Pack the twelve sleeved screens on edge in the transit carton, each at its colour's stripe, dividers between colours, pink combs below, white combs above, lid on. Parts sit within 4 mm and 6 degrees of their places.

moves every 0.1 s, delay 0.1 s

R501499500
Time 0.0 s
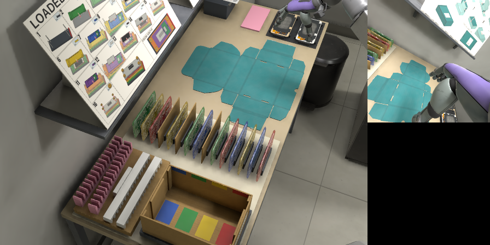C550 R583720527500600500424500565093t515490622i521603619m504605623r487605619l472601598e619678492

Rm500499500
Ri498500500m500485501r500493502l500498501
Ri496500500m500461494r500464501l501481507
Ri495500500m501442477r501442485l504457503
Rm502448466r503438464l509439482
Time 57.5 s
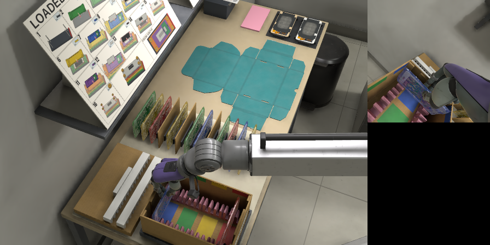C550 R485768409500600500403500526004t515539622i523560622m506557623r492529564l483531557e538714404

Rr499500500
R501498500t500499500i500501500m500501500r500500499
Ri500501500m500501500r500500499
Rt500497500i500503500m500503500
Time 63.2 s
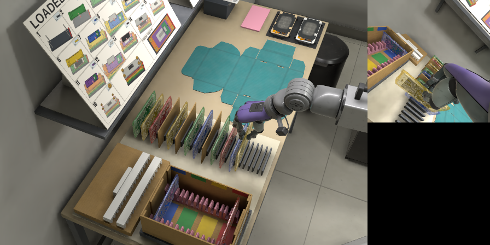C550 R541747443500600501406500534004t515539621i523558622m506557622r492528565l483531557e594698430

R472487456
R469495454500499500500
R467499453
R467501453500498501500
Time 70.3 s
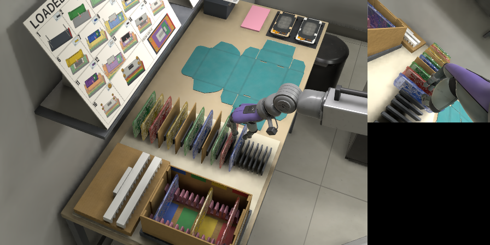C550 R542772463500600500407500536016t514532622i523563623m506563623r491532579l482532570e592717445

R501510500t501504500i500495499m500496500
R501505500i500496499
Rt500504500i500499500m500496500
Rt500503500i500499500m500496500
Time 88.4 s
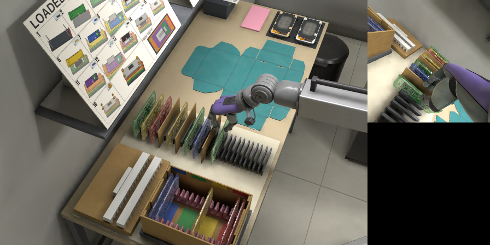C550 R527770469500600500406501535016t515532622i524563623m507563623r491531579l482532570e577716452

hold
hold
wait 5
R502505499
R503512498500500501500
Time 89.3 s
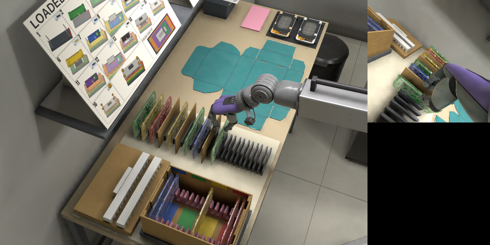C550 R527770469500600500406500535016t515532622i524563623m507563623r491531579l482532570e577716452

R503517498
R502516499t500502500m500498500
R501510500t500505500i500497500m500495500
R501504500t500505500
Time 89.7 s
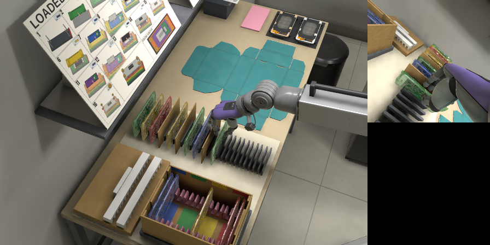C550 R528776469500600500406500535015t515532622i524563623m507563623r491531579l482532570e578721452

Rt500505500m500495500
Rt500505500i500497499m500495500
Rt500503500i500495499m500497500
Rt500500499i500497499m500500499
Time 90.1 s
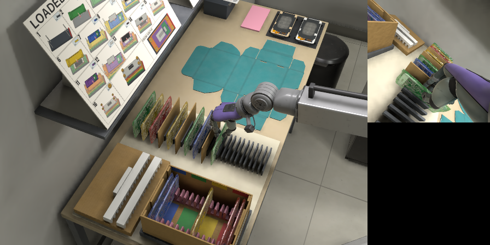C550 R528777469500600500406500535006t515537623i524559622m507557623r491531579l482532570e578722452

Rt500503499i500505501m499497499
Rt500508497i499503501m499495498r500500498l501500500
Rt501513496i499500500m499493498r500499496l501499496
Rt501514495i499496499m500492497l502499496
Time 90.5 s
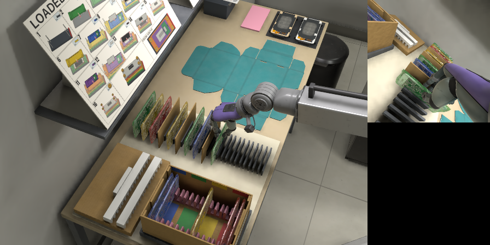C550 R528777469500600500406500535006t515538622i524561623m506557623r491531578l482532570e578722452

Rt501512495m500491496r500499496l502499496
R501494500t501512495i500497499m499489495r500499496l502500496
R501485500r500499496l501499496
R501475499r500499496l501499496
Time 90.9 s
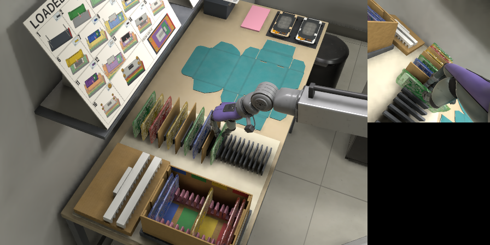C550 R528776469500600500406500535004t515540622i523559622m507557624r491530574l484531565e578722452

R500467498r500499496l500499496
R497462491r500499496
R493460480m500490496r500499496l500500498
R489460471500499500500i499496499m500491496r500499496l500501498
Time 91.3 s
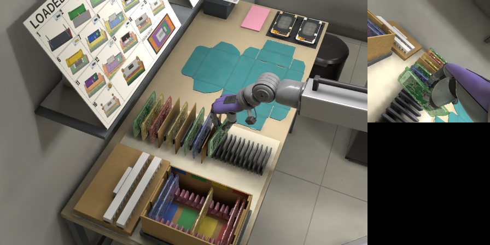C550 R527765467499600500406499535004t516540622i524560622m506556623r491529570l484530560e577712450

R486458465
R484460463500499500500r500500496l500501499
R482465460500499500500
R480476458500498500500
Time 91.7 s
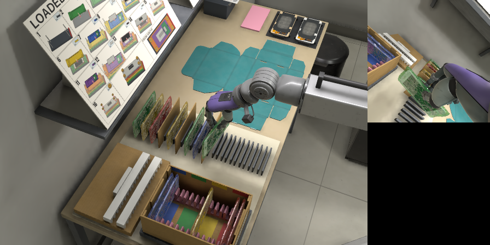C550 R521749454500600500406499534004t516540622i523560622m506556624r492528566l483531557e573699439

R478487454t499511496r500501498
R476494451
R475499449500499500500
R474500448
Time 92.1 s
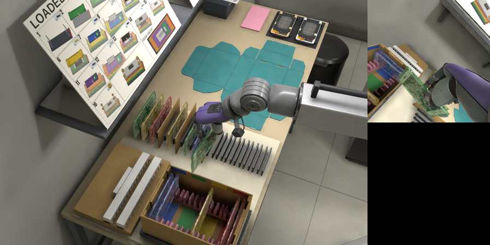C550 R512743436500600501406500533004t516539622i523560622m506556624r492528565l483531556e565693424

R474501448499498501500
R476501451
R479501457
R482500464500499500500
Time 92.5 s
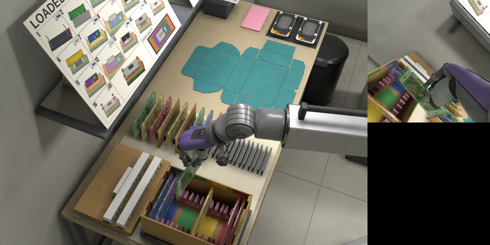C550 R502744416500600500405500531004t516539622i523560622m506556624r492529565l483531556e555694408

R487499473
R493499483
hold
R500498499
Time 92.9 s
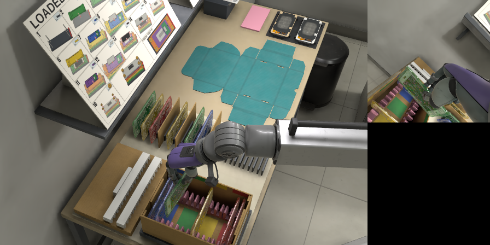C550 R496744404500600501405500530004t516539622i523560622m506556624r492529565l483531556e549694398

hold
Rt498511496r500500498
hold
R501501500500498501500
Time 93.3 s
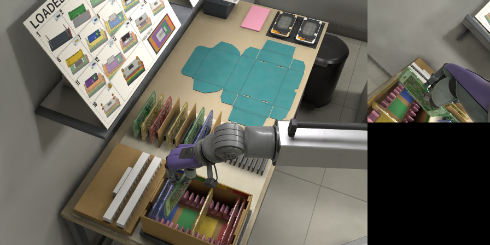C550 R495744403500600501405500530004t516539622i523560622m506556624r492529565l483531556e549694398

R501502500501495501500
R502503500502493501500
R502505500502493501500
R502512500501495501500
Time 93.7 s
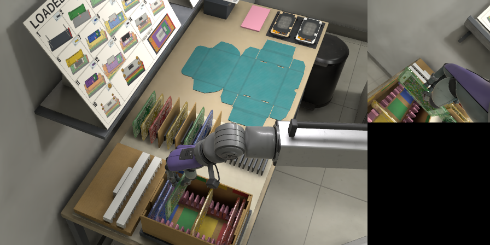C550 R495745403499600502403498525004t515539622i523560622m506556624r492528565l483531556e549695398

R501521500
R501528500500499500500
R501532500
R501529500
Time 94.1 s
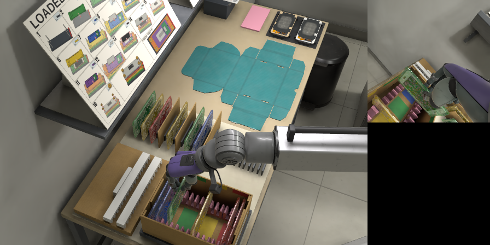C550 R495753403498600503402498520004t515539622i523560622m506556624r492528565l483531556e550702399

R501524500
R501518500
R501515500
R501514501
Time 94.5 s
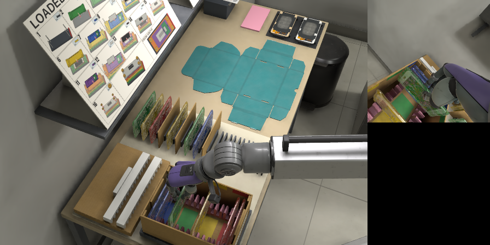C550 R495764403498600503402498520004t515539622i523560622m506556624r492528565l483531556e549711399

R502514501
R502513500
R501512500
R501507500
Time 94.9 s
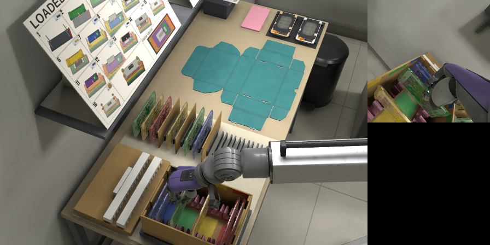C550 R496770403498600503402498520004t515539622i523560622m506556624r492528565l483531556e550717399

hold
R501499500
hold
hold
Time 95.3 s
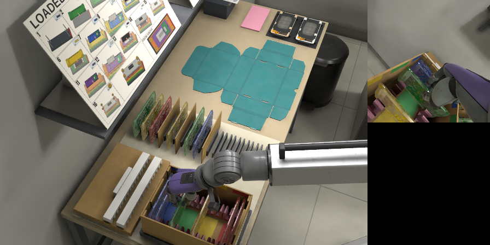C550 R495772403498600503402498520004t515539622i523560622m506556624r492528565l483531556e549719399

R501499500t498506498i500498500m500495498r500500499
Rt501500500i500499500m500501500r500500499l500500499
Rt500499500i500501500r499500500l500500499
R501499501m500501500r499500500l500500501
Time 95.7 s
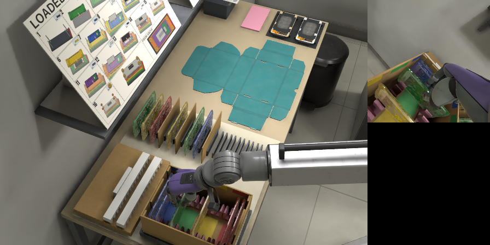C550 R495772403498600503402498520006t516538623i523561622m506557624r492528565l483531556e549719399

Rt499499500i500502500m500501500r500500501l500500501
Ri500502500r501500500
Rt500496499i500505500m500504499
Ri500503500r500500499
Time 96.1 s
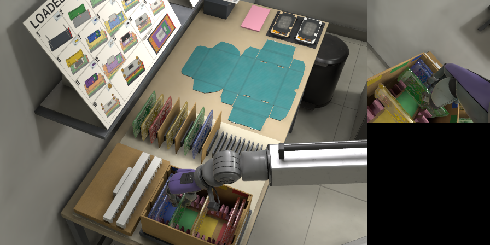C550 R495772404498600503402498520008t516537623i523563623m506558624r492528565l483531556e549719399

Rt500495500m500504500r500500503l500500504
Ri500501500m500503500l500500505
R501494500r499502509l500500506
R501485500l500501509
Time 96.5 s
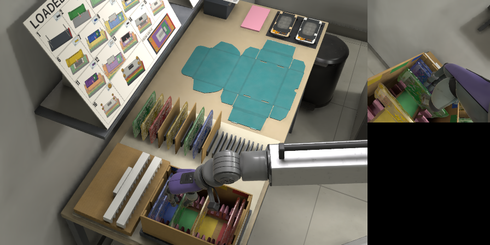C550 R495772404498600503402498520017t515532622i523565623m506563623r492528568l483531560e549719399

R502475502i500499500r499501505l500500505
R504468506i500498500r500501503l500501504
R508471518500501500500i500497500r500501503l500501502
R514482535499503500500l500501502
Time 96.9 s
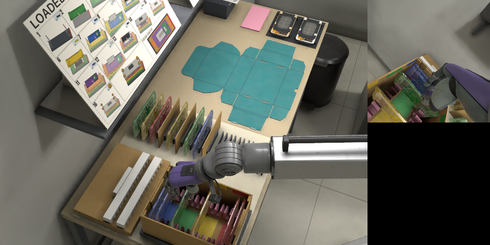C550 R496763405498600503402498520017t515532622i523565623m506564623r491530575l482532566e550712400

R519495550499504500500m500499500l500501504
R521500555499504500500
R521502556500503499500l500500502
R521504556500503499500l500500501
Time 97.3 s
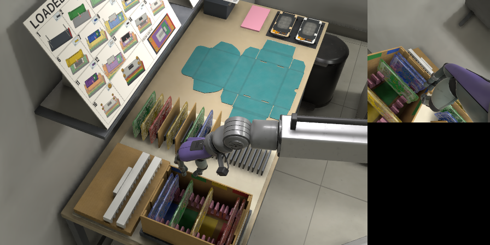C550 R503761424498600502403498525016t515532622i523563623m506563623r491531578l482533570e556709414

R521507556500504500500l500500501
R521509555500504500500
R521510554499504500500
R521511555499504499500
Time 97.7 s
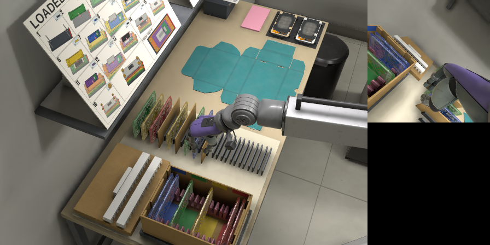C550 R511764446499600501405499530016t515532623i523563623m506563623r491531578l482532570e562711432

R520510552500504500500
R519509547500503500500
R516507538500503500500
R512505529
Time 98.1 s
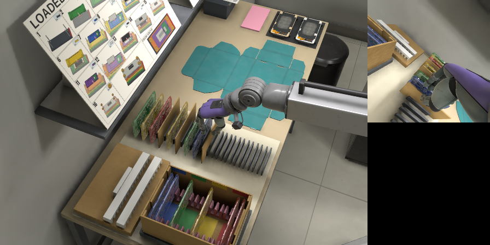C550 R518768466499600500406499534016t515532623i523563623m506563623r491531578l482532570e568715449

R507502518
R504500508
hold
hold
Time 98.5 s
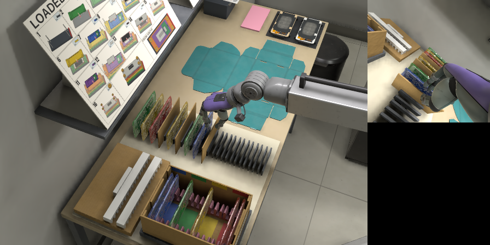C550 R520770472500600500406500535016t515532623i523563623m506563623r491531578l482532570e570716455

hold
R502505499500501500500
R502512498
R502516498
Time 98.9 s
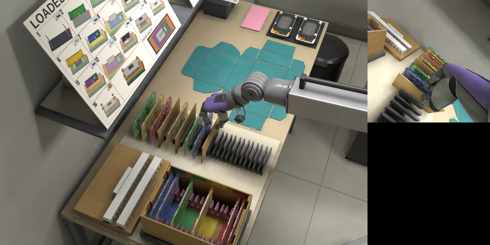C550 R520771472500600500407500536016t515532623i523563623m506563623r491531578l482532570e571717455

R502515500501500499500t500503500m500498500
R502510500t500506500i501496500m500494500
R501504500500500500500
Rt500506500m500494500
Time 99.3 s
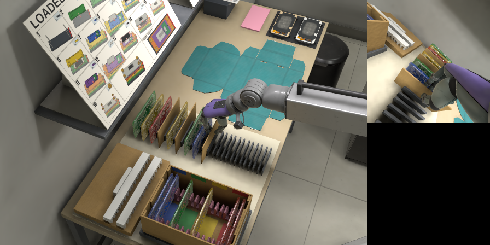C550 R521777472501600501407500536010t515535623i524561623m506559623r491531578l482532570e570722454

Rt500506499i500497499m500494499
Ri500495499m500494500
Rt499501500m500499500
Ri500502500
